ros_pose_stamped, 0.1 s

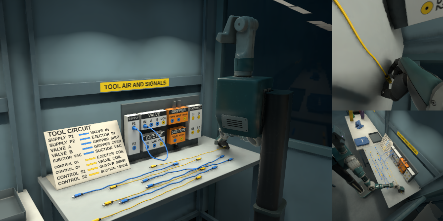R 401 -677 0, -24 -51 -83, 93 -35 -5, 14, tips 17 26 107, 17 67 107, 6 43 75, -10 40 66, -21 39 60. Base. Camera -340 1050 661, 58 -79 -21, -81 -59 1
pose: {position: {x: 0.4005, y: -0.6774, z: 0.0000}, orientation: {x: 0.782, y: 0.549, z: -0.256, w: 0.148}}
gripper: {position: 0.0143}
thumb: {thumb_x: 0.0166, thumb_y: 0.0258, thumb_z: 0.1069}
index: {index_x: 0.0174, index_y: 0.0670, index_z: 0.1068}
middle: {middle_x: 0.0064, middle_y: 0.0432, middle_z: 0.0745}
ring: {ring_x: -0.0099, ring_y: 0.0404, ring_z: 0.0661}
little: {little_x: -0.0210, little_y: 0.0389, little_z: 0.0596}
base: {forward: 0.0000, left: 0.0000, turn_left: 0.000}

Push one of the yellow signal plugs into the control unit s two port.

pose: {position: {x: 0.3996, y: -0.6759, z: -0.0045}, orientation: {x: 0.782, y: 0.550, z: -0.256, w: 0.144}}
gripper: {position: 0.0137}
thumb: {thumb_x: 0.0171, thumb_y: 0.0274, thumb_z: 0.1063}
index: {index_x: 0.0174, index_y: 0.0669, index_z: 0.1077}
middle: {middle_x: 0.0064, middle_y: 0.0432, middle_z: 0.0742}
ring: {ring_x: -0.0100, ring_y: 0.0406, ring_z: 0.0657}
little: {little_x: -0.0207, little_y: 0.0388, little_z: 0.0596}
base: {forward: -0.0001, left: 0.0000, turn_left: 0.000}
